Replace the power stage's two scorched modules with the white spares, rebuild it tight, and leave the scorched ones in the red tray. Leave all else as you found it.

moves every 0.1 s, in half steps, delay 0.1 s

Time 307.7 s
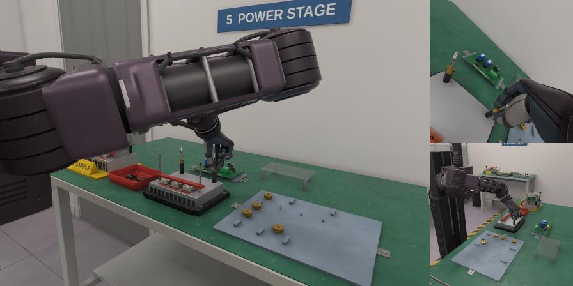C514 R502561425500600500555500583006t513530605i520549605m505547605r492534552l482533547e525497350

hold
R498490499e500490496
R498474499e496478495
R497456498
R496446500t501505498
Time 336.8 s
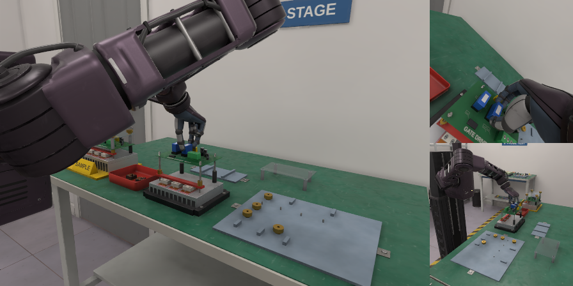C514 R483547426500600499555500583024t513521605i521558605m505558605r491536547l482535543e512478359

R495500497
R498500496
hold
R501500498
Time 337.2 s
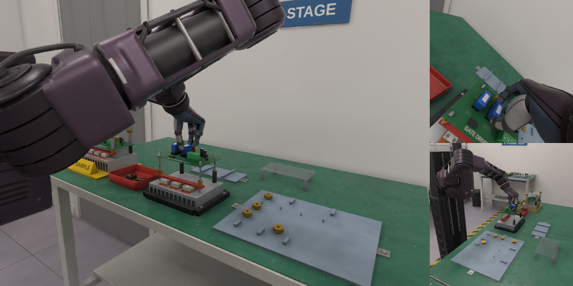C514 R483547426500600499555500583024t513522604i520559605m505559605r491536547l482535543e512478359

R500500500
R501500503
hold
R498502503
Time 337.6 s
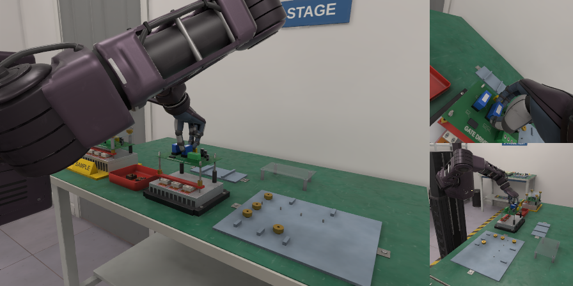C514 R483547426500600499555500583024t513522604i520559605m505559605r491536547l482535543e513478359

R496502502
R495502501
R497500501
hold
R497500501
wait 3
R495500501
R494500499
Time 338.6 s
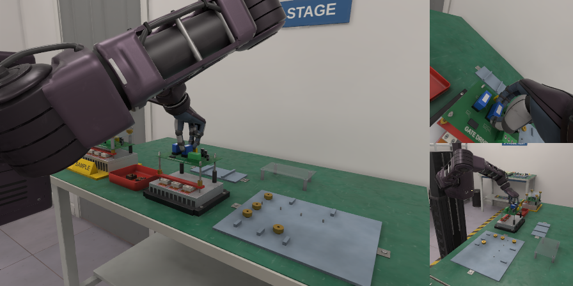C514 R483547426500600499555500583024t513522604i519558605m505559605r491536547l482535543e512479359

hold
R498498496
R499498497
R501498498
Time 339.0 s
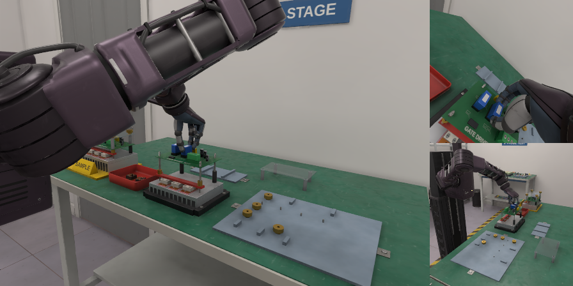C514 R483547426500600499555500583024t513522604i520558605m505559605r491536547l482535543e512479359

hold
R500500500
R499500502
R498500503
